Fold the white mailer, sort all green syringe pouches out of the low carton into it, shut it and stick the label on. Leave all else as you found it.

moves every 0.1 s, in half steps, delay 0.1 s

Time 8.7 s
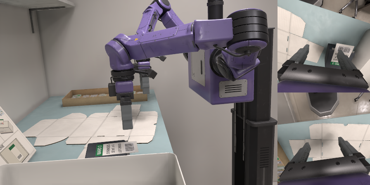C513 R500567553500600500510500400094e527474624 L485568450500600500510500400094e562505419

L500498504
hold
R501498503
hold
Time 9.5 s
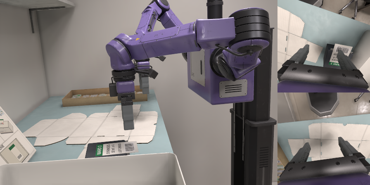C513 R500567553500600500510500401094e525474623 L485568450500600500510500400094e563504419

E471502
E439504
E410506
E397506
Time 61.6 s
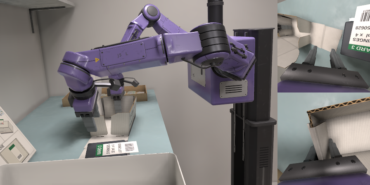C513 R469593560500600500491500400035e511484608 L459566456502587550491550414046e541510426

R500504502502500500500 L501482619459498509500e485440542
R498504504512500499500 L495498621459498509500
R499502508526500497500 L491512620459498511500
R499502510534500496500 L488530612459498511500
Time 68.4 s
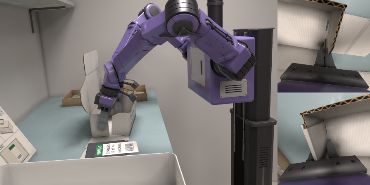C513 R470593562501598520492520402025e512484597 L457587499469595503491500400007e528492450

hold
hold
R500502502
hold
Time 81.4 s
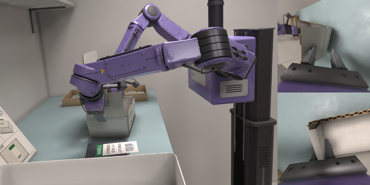C513 R469594560499600500492500400013e511484607 L463567481505568573495573432062e541514425

L503502598492500499500
L503506586484500500500
L502518574478500500503e475472531
L501530560470500503500e474470535
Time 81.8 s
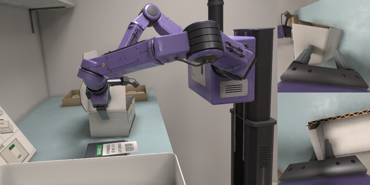C513 R469594560498600499492499400013e511484607 L464568498505573568495568427077e537510429

L500536550466500504505
L498540532460500502500
L498544518458500503500
L496546504456500503500
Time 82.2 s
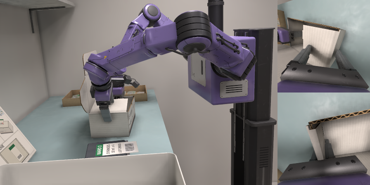C513 R469594560499600500492500400013e511484607 L465574506504586551493551414082e532504436

L496548498456500503492
L495548492456500503500
L495548489458500503478
L494548485460500502500e478478559
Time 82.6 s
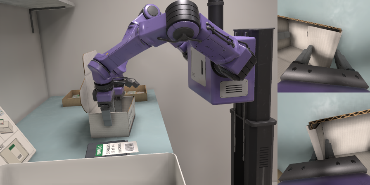C513 R469594560499600500492500400013e511484607 L465582505502597525492525404063e527496447

L496548484462500502490e477484561
L494542479460500502486e479484565
L496538478458500503500e478484575
L494532479456500503500e481486581
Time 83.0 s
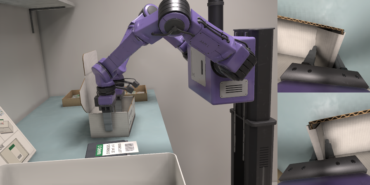C513 R469594560499600500492500400013e511484607 L465590503500600501492501400047e523492458

L496522478458500503506e484488578
L495512474470500503500e493492549
L495506472e500494514
L495506474
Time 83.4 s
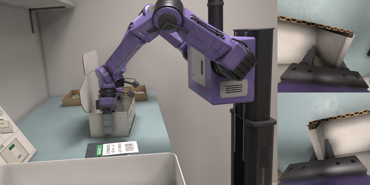C513 R469594560499600500492500400013e512484607 L464592499498598479493479403054e521490471

L496506478498500498468
hold
hold
hold
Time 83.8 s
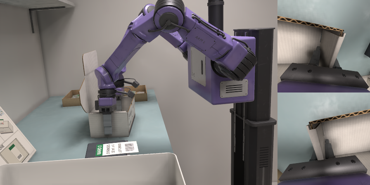C513 R469594560499600500492500400013e511484607 L464592497498598480492480402026e521490470

hold
hold
L496516498
L496524498
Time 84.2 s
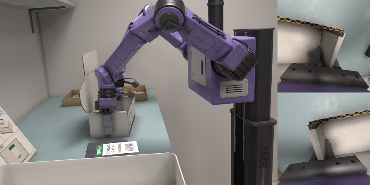C513 R469594560499600500492500400013e511484607 L464592497498598480492480402025e521490469

L496534498
L498538498
L498536498
L498534498494498499500
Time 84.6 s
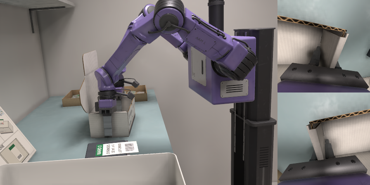C513 R469594560499600500492500400013e511484607 L464594497498598481492481402026e520491469

L498524502504498500500
L499516506516498498490
L499516510528500497500
L497516512536502498500
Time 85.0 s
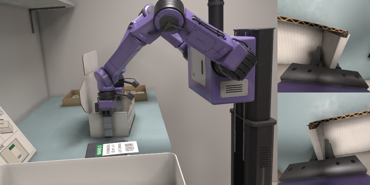C513 R469594560499600500492500400013e511484607 L464594497499599486493485401022e521491468

L499518510526500497490
L499520506514500498492
L498520502504500500493e497512488
L498520502502500500493
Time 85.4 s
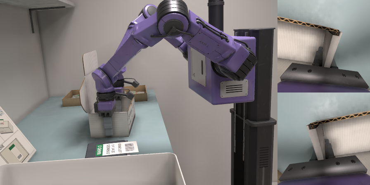C513 R469594560500600500492500400013e511484608 L464594499499600500493500400013e522493459

L498520502500500500493
hold
hold
R500512502 L498514500
R498506500 L500508500502498500500
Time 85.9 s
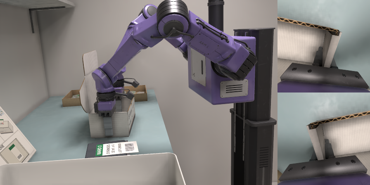C513 R469594560500600500492500400013e511484607 L464594499499600499492499400013e522494459

R492500499500494500500e497506508 L506502499502492498500
R486494498500486500500 L514498496502486498500
R479492494500478500500 L521494494500478498500
R475492491500474500500 L527492493500474500500
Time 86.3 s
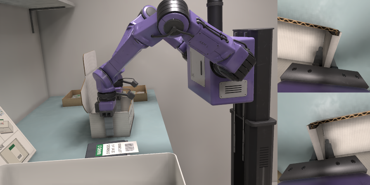C513 R468593560500600500497500400013e511485609 L466594498500600500497500400013e523493458

R475496489500472500500 L531496493500472500500
R475502489500472500500 L532502495500472500500
R477508488500476500500 L526508497500476500500
R481514490500480500500 L520512498500480500500
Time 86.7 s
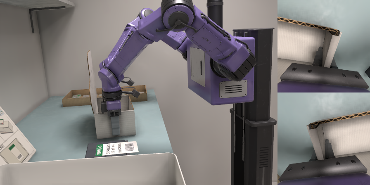C513 R463593558500600501514500401013e508488609 L471593497500600500514500401013e526489458

R487512493500488500500 L514510498500488500500
R496506496500494500521 L508508499500494498521
hold
hold
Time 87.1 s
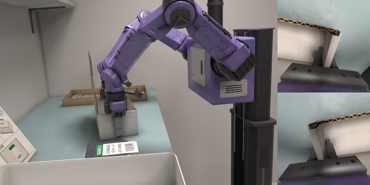C513 R461594557500600500521500402034e506491608 L473594497500600500521500402030e527487459

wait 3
R500506502 L498508502 B500500501
R500506504 L498508504 B500500503
R503506506500502498500 L499508506 B501500507
R505506508 L499508508500502500500 B502500511
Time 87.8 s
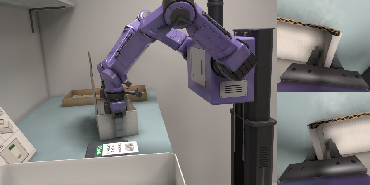C513 R461594557500600500521500402034e506491609 L473594497500600500521500402034e527487459

R505508512500504500500 L499508510 B502500515
R505508516502504500500 L499508512500504500500 B502500518
R508506521502506500500 L498508518500506500500e490508505 B503500520
R508506530502508500500 L496508524500508500500 B503500521
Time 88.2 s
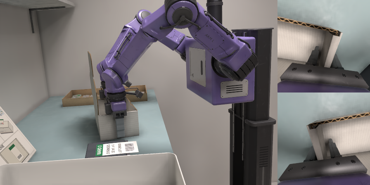C513 R461594554500600499523499403034e504490607 L474594495500600500524500403034e529487458

R508506536502508500500 L492508531502508500500 B503500523
R508508540502510500500 L491508532502510500500 B503500524
R509508542502510498500e507492530 L491508536502510500500 B504500524
R510508544502510498500e506492532 L488508536500512500500 B504500522
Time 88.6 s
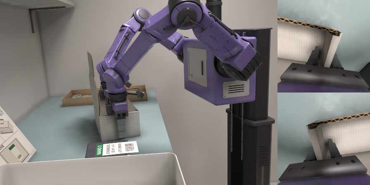C513 R461594552500600500525500403034e500488605 L475594493500600500526500403034e532488457

R508508544500512498500e508492532 L488508538500512500500 B503500521
R507508546500512500500e511490528 L487508540502512500500 B503500520
R506506544500510500500 L486508537502510500500 B503500518
R508508542502510498500 L488508535502510500500 B502500514
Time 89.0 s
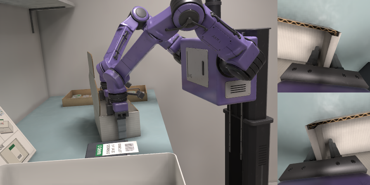C513 R461594551500600499525500403034e497486605 L476594492500600499526499403034e533489457

R505508538502508498500 L486508533500508500500 B501500511
R503508536500508498500 L487508531500508498500 B501500507
R501508532500508500500 L490508527500508498500 B501500504
R502508526 L490508523
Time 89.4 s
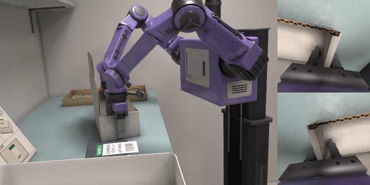C513 R461594553500600500524500403034e496484606 L475594493500600500524500403034e533490458

R500506520500504500500 L492508517500504500500
R501506514 L495508514500504500500
R501508510 L495508508
R499508508500502500500 L497508506
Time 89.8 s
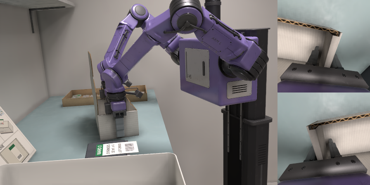C513 R461593556500600501522501402034e497483607 L474594496499600500522500403034e532491460

hold
hold
hold
R498458500500500500500 L498464502502506502500
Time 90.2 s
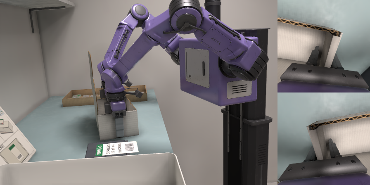C513 R461594556500600501521501402034e497483607 L473594497499600500522500402034e532491460

R498414502500498500500 L498430502502512504500
R498376504502486500500e546462541 L496408502505524509500
R503376512506474499500e542472544 L502418502507534511500
R496390526508464499500e534482545 L500428498509540511500
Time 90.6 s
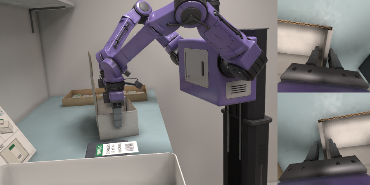C513 R461579557500600502526502403034e503478611 L473582497496600503512503401034e536487458

R488410543510460497500e530490547 L496434496509540511500
R479432568510458497500e525500557 L493436493509540511500
R476450588512456499500e520510564 L495436491509542513500
R470468608512456499500 L497436490509542513500
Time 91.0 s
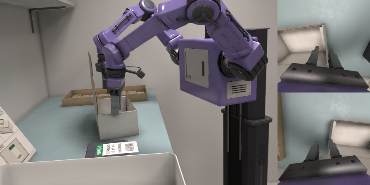C513 R458563566500600507549506413034e508476620 L472570496490599510486509401034e543485450

R463480615512458499500 L497438486509542513500
R453494616512458497500 L496440482509540513500e527520452
R443502615512458499500 L494442477509540511500
R433508610512458499500e491548553 L493444471509540511500
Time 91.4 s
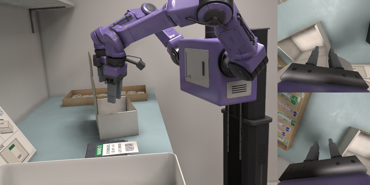C513 R452559586497599513570511430034e511480633 L472559494486597519460512409034e549487441

R425512607510460499500e485550547 L493444467509542513500
R422516603510460499500e478550536 L493446465509542513500
R418518603512460499500e479546528 L495446463509542513500
R418520601512460499500e478546522 L494446461509540511500
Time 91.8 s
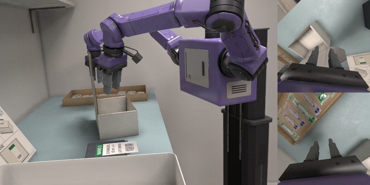C513 R438561604494598517586514451034e509489642 L471548488484595528437512423034e553492433

R416520601512460501500e476546518 L494446461509540511500
R418520599510460501500e477544514 L492450461509540511500
R418520601510458501504e475544510 L490454461509540513536
R418520601510458499500e474542504 L485464464509540513500
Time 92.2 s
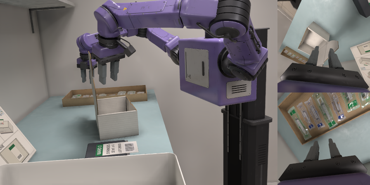C513 R424564622490597522595515475036e505497645 L469539480486592537419511442035e555495429

R416520599512458501500e470540497 L483474466509542513500
R416520599510462501500e467540489 L481486472509542513500
R418524597510468501500e462542480 L476498476509540513500
R423536593506478501500 L462520476507532509500
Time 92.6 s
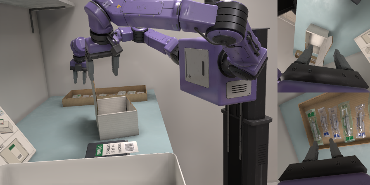C513 R409568640485596524599515500038e500504645 L466534475489588546406506466070e553499428

R432546582 L452538477505522507500
R454540556 L459538484
L479520492
hold
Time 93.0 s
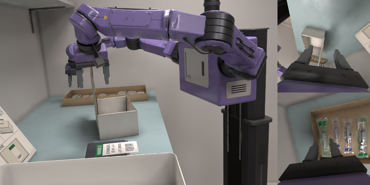C513 R398575653484596524599514507038e491513638 L459540471493586550402504479070e546504430

hold
R502498500502500502500
L500500500500500500500
hold
